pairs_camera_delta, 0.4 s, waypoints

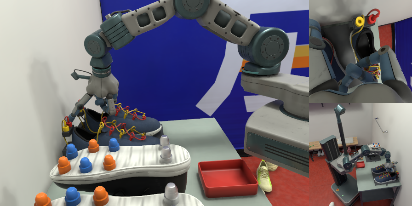R -179 33 859, -6 81 58, 82 -29 49, 82, tips 0 -124 137, 8 0 130, 0 -23 98, -7 0 130. Base. Camera 433, -7 -94 -34

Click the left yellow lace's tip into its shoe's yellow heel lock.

position x=-3 y=-5 z=-7 rotation rx=-17.2 ry=-7.0 rz=+6.9 grip=-1 thumb thumb_x=+0 thumb_y=-2 thumb_z=-2 index index_x=-8 index_y=+0 index_z=-7 middle middle_x=+0 middle_y=+1 middle_z=+1 ring ring_x=+8 ring_y=+0 ring_z=-7 | base forward=+0 left=+0 turn_left=+0.0
